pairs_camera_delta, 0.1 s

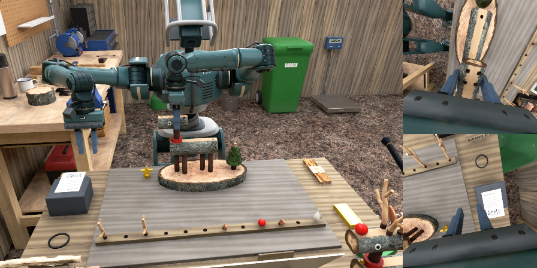R -355 49 978, 2 97 26, -99 5 -11, 30. L -86 -40 1072, -2 89 45, 12 45 -88, 48. Base. Camera 1556, 1 -89 -46

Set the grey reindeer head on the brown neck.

R: position x=+0 y=+0 z=+0 | L: position x=+0 y=+5 z=+2 rotation rx=+0.0 ry=+0.0 rz=+0.1 grip=+11 | base forward=+0 left=+0 turn_left=+0.0
